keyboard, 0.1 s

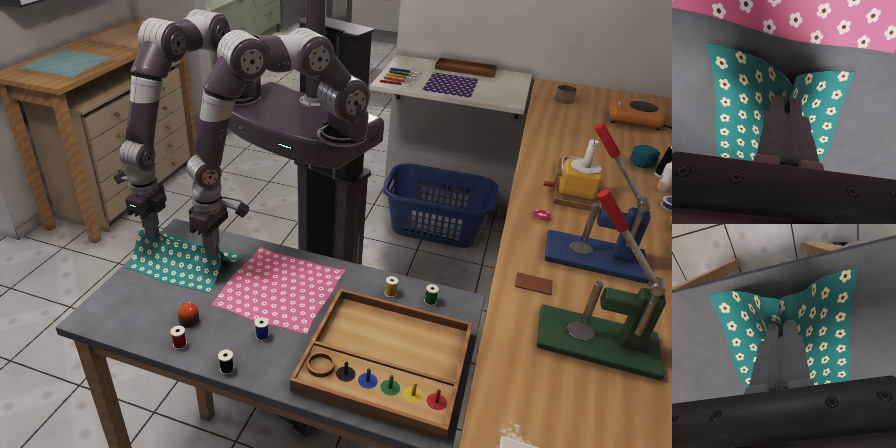R -452 861 1200, 0 100 0, 38 0 93, 2. L -284 861 1130, -1 100 -1, -37 -1 -93, 3. Base. Camera 1783, 2 57 82, 100 -3 0

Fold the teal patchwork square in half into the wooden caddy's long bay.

R> r22 x2 L> r22 z3
